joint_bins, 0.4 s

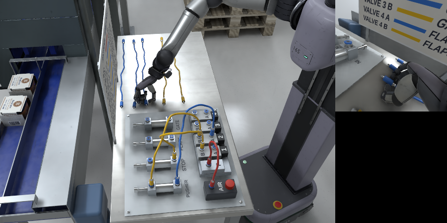R joints 92 49 41 74 52 -1 -81, 603 -257 -2, 14 48 -87, 96 -27 0, 10, tips 14 23 90, 15 55 92, 6 36 62, -8 34 55. Torso joints 845. Base. Camera 892 588 893, -29 -62 -73, -91 42 -1

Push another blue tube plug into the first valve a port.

128 128 128 128 128 128 128 35 128 128 128 128 128 128 127 129 128 128 128 128 128 128 128 128
